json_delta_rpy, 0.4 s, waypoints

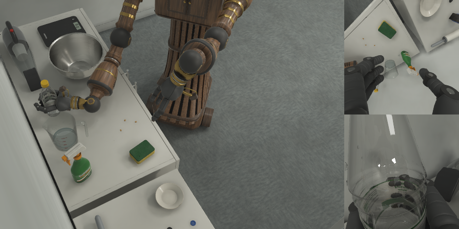R 710 -515 84, 20 -98 1, -98 -20 0, 0, tips 0 -31 142, 23 -16 123, 0 -16 123, -23 -16 123. L 791 43 354, 29 -38 -88, 96 13 26, 73, tips 0 46 145, 23 -44 147, 0 -45 146, -23 -45 146. Camera 1575 248 1473, -57 -11 -82, -26 96 6

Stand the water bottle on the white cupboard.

{"right": {"position": {"x": 0.2, "y": 0.3, "z": 0.4}, "rotation": {"roll": -0.2, "pitch": 0.0, "yaw": 0.1}, "grip": 0.52, "thumb": {"thumb_x": 0.0, "thumb_y": -35.3, "thumb_z": 6.7}, "index": {"index_x": 0.0, "index_y": 49.2, "index_z": 20.6}, "middle": {"middle_x": 0.0, "middle_y": 49.3, "middle_z": 20.6}, "ring": {"ring_x": 0.0, "ring_y": 48.4, "ring_z": 20.7}}, "left": {"position": {"x": 0.6, "y": 0.4, "z": 0.0}, "rotation": {"roll": 0.1, "pitch": 0.6, "yaw": 0.4}, "grip": 0.59, "thumb": {"thumb_x": 0.0, "thumb_y": 0.4, "thumb_z": 0.0}, "index": {"index_x": 0.0, "index_y": -0.2, "index_z": 0.0}, "middle": {"middle_x": 0.0, "middle_y": 0.9, "middle_z": 0.6}, "ring": {"ring_x": 0.0, "ring_y": 0.1, "ring_z": 0.1}}}
